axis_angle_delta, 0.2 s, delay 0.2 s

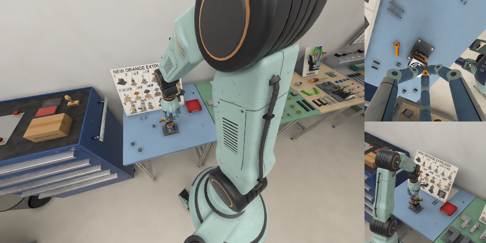R 375 -46 150, 0 0 -100, -94 35 -1, 11, tips 0 -14 145, 12 7 146, -11 7 146. Base. Camera 28 164 678, 45 -36 -82, -63 -77 0

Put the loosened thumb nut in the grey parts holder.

position: 1.0 2.1 0.8; rotation: 0.00 -0.01 -1.00 13.4; gripper: 0.0; thumb: 0.0 0.3 -0.2; index: -0.6 -0.3 -0.3; middle: 0.5 -0.2 -0.3
base: 0.0 0.0 0.0
